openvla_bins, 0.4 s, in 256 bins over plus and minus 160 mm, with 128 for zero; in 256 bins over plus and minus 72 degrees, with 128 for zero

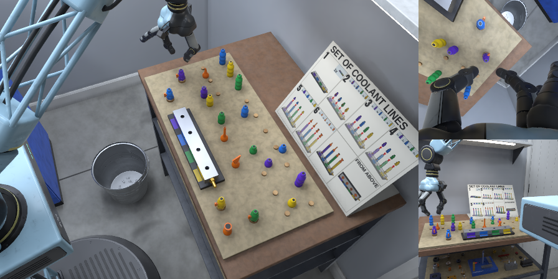R -103 -295 1170, -5 54 84, -84 -48 26, 37, tips 0 -33 176, 30 125 156, 0 27 178, -30 121 160. Base. Camera 957, 0 -56 -83

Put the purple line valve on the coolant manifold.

132 136 141 128 128 128 61 128 129 128 128 128 128 128 129 128 128 128 128 128 128 128
